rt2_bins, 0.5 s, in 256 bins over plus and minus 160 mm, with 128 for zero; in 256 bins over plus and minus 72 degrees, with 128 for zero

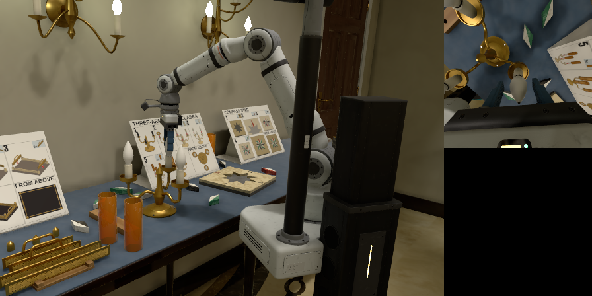R 465 374 998, 1 0 -100, 100 -3 1, 56. Base. Camera -933 681 1333, 91 -34 -23, -34 -94 4

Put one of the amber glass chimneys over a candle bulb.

0 144 117 181 135 128 121 74 128 128 128
